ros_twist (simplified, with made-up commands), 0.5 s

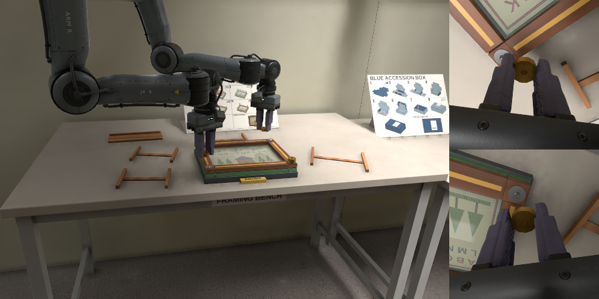R 280 -25 97, 0 0 -100, -74 -68 0, 26. L 471 240 96, 0 0 -100, -85 52 0, 24. Base. Camera 371 -981 485, -3 93 -37, 100 4 3

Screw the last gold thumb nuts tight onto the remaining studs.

right_twist: {linear: {x: 0.002, y: 0.004, z: -0.001}, angular: {x: 0.00, y: -0.01, z: 0.53}}
right_gripper: {position: 0.000}
left_twist: {linear: {x: 0.051, y: 0.020, z: -0.001}, angular: {x: -0.01, y: 0.00, z: 0.99}}
left_gripper: {position: 0.000}
cmd_vel: {linear: {x: 0.000, y: 0.000}, angular: {z: 0.000}}
